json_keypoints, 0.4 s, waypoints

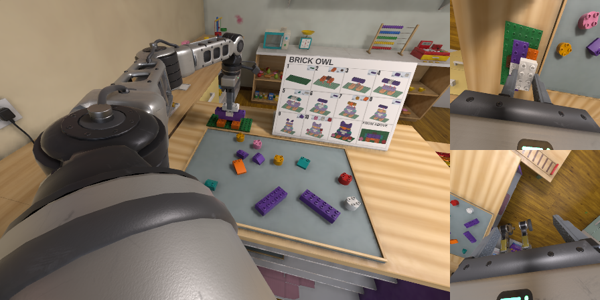R 496 -220 339, 0 0 -100, 0 -100 0, 110. L 422 618 106, 0 -1 -100, -70 -72 1, 30. Base. Head 60 43. Camera 81 72 454, 36 63 -68, 87 -50 0
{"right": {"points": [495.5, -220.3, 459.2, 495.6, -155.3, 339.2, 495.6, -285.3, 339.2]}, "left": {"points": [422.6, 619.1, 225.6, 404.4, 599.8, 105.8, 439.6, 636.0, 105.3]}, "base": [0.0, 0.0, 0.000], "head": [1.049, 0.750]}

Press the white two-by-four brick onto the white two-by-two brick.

{"right": {"points": [495.5, -220.2, 459.3, 495.5, -155.2, 339.4, 495.5, -285.2, 339.3]}, "left": {"points": [430.9, 635.4, 221.3, 416.3, 620.7, 101.4, 444.4, 650.0, 101.3]}}
